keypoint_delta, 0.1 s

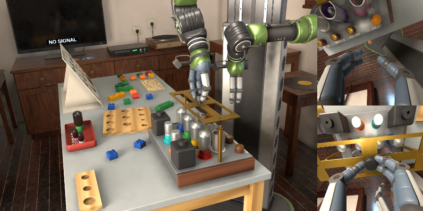R 114 356 940, 0 100 0, -28 0 96, 19, tips 0 -18 144, 12 18 147, -12 17 146. L 248 406 1043, 0 100 0, 15 0 99, 33, tips 0 26 145, 12 -25 146, -12 -25 146. Base. Camera 570, -2 38 93, 100 6 0

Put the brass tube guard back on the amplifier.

R500509500495499514504499487t500531482i500470485m500473487 L500500500501500505499500496t500500500i500500500m500500500 B500500500
